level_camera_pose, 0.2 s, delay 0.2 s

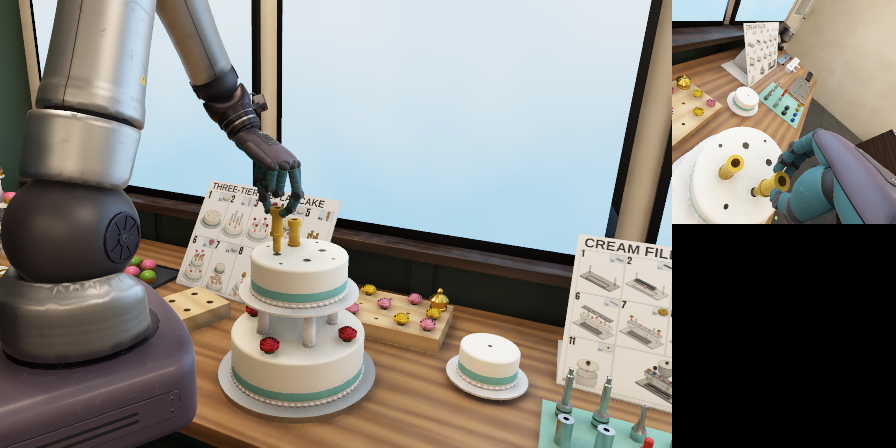R -93 211 824, 0 100 0, 92 0 -39, 16, tips 15 30 124, 24 61 125, 6 63 125, -10 43 56, -22 42 51. Base. Camera 1343, 1 28 96, 100 -4 0
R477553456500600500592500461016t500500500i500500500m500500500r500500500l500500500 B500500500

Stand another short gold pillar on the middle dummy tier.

R477555456500600500592500461002t501514496i499494498m500493497r500499500l501500500
